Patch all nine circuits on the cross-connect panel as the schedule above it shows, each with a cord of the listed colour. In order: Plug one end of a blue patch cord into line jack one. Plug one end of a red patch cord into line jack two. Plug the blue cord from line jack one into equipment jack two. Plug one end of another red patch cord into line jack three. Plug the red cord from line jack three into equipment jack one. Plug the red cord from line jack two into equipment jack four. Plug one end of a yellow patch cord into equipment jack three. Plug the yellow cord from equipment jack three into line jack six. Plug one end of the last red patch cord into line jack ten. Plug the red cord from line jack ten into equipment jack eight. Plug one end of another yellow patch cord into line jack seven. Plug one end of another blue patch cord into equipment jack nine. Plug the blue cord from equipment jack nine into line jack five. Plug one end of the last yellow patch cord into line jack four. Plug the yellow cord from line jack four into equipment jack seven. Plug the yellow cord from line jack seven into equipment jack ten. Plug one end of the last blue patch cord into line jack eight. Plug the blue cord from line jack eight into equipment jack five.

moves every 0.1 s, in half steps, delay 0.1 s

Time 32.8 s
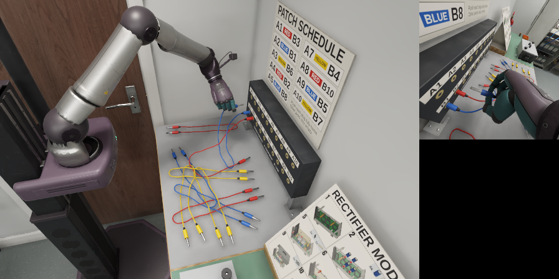C544 R529661467535593508522500403002t518535606i520557608m507545563r490543555l478542550e457565431

Rt503517491i499485491
Ri502485491
Rt503512494i502489494
Rt502508496i501493496m500501499r500501500
Rt501507496
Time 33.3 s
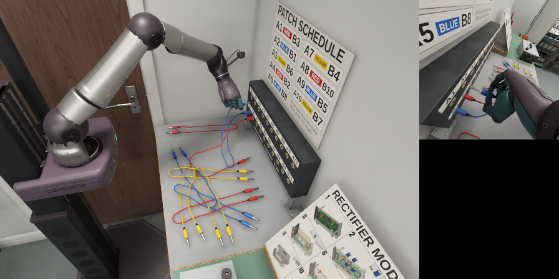C544 R534661468535593507521500402001t518535606i520557608m507545563r490543555l478542550e459569432

hold
Ri501493496
hold
hold
R510498501500502506500
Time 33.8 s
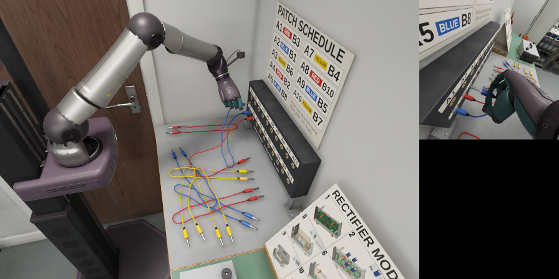C544 R534661468535593507521500402002t518535606i519558608m507546562r490543556l478542550e459569432

R520498501497506514500
R524498501
R520498501
R514498501
R514496501
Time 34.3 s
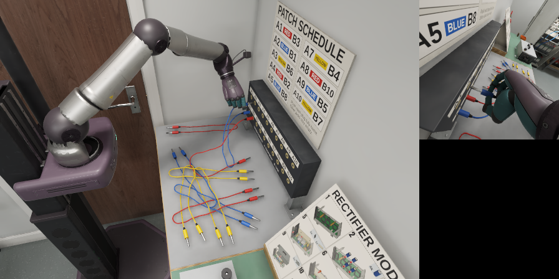C544 R537661469529595505518500402002t518535606i519558608m507546562r490543556l478542550e462573433

R518496501
R522496501
R518496501
hold
Rt502509496i501491495m500499501
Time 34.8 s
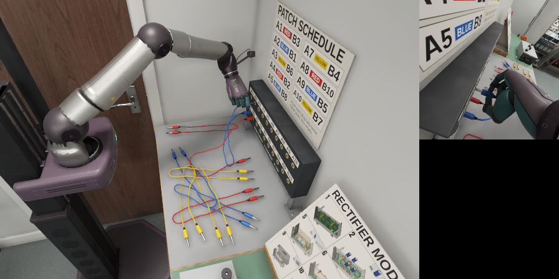C544 R541661469529596505518500402002t517535605i519558608m507546562r490543556l478542550e464576434

Rt503511495i502489494
Rt503512494i503488493
Rt503514493i503487492
Rt503521487i502479485r500499501l501499501
R504496500t504527481i501474478
